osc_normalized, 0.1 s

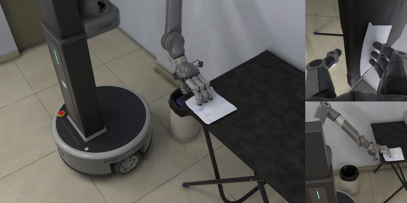R 249 -539 679, -4 -71 -70, -3 -70 71, 89, tips 0 -56 176, 30 56 178, 0 56 178, -30 56 178. Camera -508 -1282 1720, 40 58 -71, 81 -59 -2

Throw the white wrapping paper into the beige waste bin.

[-0.002, 0.017, 0.000, 0.000, 0.000, 0.000, -0.08, 0.000, 0.020, -0.006, 0.000, -0.011, -0.001, 0.000, -0.008, 0.000, 0.000, -0.008, 0.000]
